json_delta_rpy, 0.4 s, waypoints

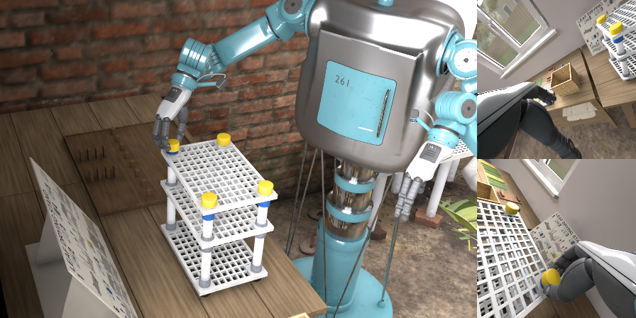R 530 -290 295, 3 5 -100, 100 -2 3, 27, tips 15 25 124, 21 68 125, 4 66 125. L 387 272 310, 0 0 -100, -100 0 0, 96, tips 15 12 123, 21 -106 124, 4 -106 125. Base. Camera 1481 524 1037, -71 -46 -53, -58 81 7

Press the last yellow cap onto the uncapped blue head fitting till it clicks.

{"right": {"position": {"x": 0.0, "y": -0.1, "z": -9.9}, "grip": 0.12, "thumb": {"thumb_x": 2.0, "thumb_y": 23.0, "thumb_z": -6.9}, "index": {"index_x": -0.5, "index_y": -15.4, "index_z": -4.4}, "middle": {"middle_x": 0.3, "middle_y": -7.3, "middle_z": -2.4}}, "base": {"forward": 0.0, "left": -0.1, "turn_left": 0.0}}
